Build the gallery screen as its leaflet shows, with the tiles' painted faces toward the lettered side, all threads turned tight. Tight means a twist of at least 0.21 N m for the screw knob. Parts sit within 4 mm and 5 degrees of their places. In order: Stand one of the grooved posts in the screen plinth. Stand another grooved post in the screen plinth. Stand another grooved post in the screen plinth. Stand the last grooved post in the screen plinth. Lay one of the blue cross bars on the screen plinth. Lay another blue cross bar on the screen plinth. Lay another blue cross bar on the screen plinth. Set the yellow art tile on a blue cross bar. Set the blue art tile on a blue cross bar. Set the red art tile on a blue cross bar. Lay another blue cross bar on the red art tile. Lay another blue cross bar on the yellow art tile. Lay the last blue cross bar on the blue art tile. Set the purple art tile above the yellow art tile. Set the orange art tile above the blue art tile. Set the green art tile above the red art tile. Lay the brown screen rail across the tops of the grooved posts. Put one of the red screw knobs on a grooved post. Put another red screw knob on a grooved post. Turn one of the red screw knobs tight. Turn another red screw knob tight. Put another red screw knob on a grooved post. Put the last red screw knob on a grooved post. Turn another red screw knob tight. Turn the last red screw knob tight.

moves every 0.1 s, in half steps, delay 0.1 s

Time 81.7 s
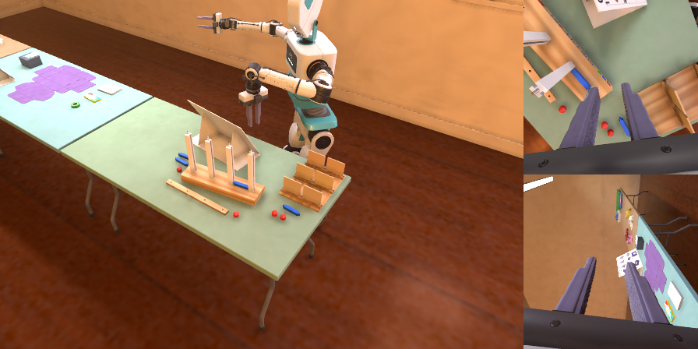C543 R389737903406507533500597477042e524730858 L493752611500600500582500557032e565700595

R476614443441514491500
R477616438443512490500
R479610431446512490500
R481602424449512488500
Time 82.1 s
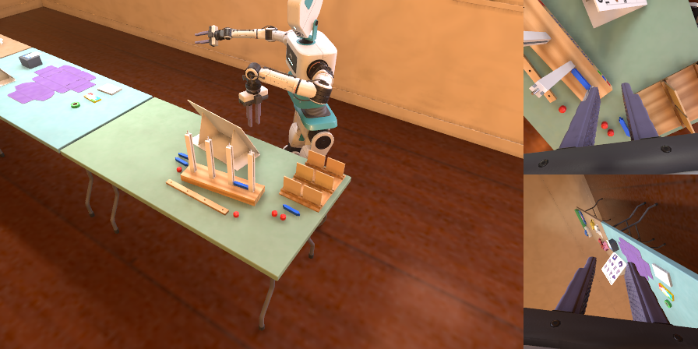C543 R383766889412532534501573432042e516739852 L493752611500600500582500557032e565700595

R487594415452512486500
R490586406457512485500
R492584402459512485500
R492580399459512485500
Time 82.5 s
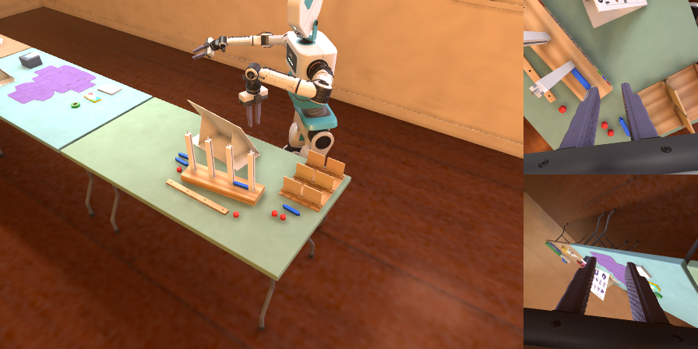C543 R380784872418550528500548412042e510745846 L493752611500600500582500557032e565700595

R496576396461512484500
R499572394463512483500
R505564389464512482500
R512558384469512481500
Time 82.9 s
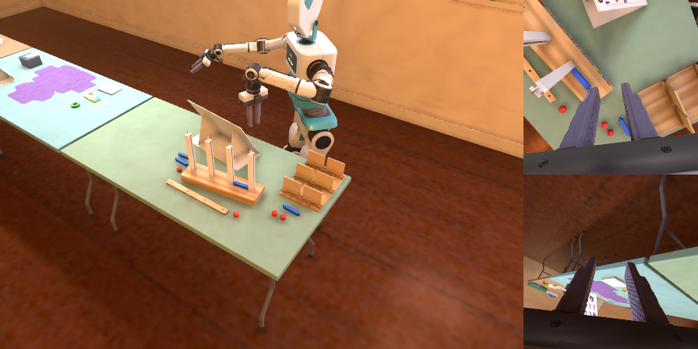C543 R380803846428568516494517402042e502753835 L493752611500600500582500557032e565700595

R517552381472512479500
R519548381473512477500
R522546382473512477500
R525544382473512477500
